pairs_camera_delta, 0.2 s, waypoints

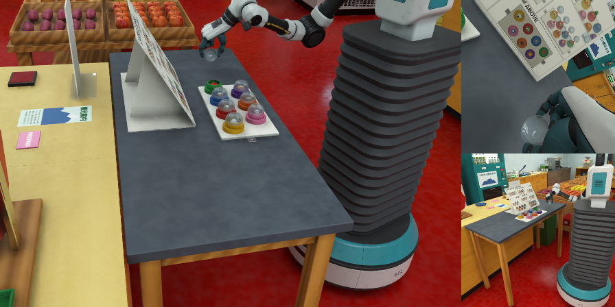R -73 -368 1643, -13 66 74, -95 13 -29, 28, tips 15 17 124, 15 76 125, 6 45 64, -10 42 58, -22 41 52. Base. Camera 1463, 5 -84 -55

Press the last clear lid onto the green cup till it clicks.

position x=+0 y=-1 z=-1 rotation rx=+9.8 ry=-1.7 rz=+2.5 grip=-15 thumb thumb_x=+0 thumb_y=+6 thumb_z=-1 index index_x=+1 index_y=-6 index_z=-1 middle middle_x=+0 middle_y=+0 middle_z=+0 ring ring_x=+0 ring_y=+0 ring_z=+0 little little_x=+1 little_y=-1 little_z=+1 | base forward=+0 left=+0 turn_left=+0.0
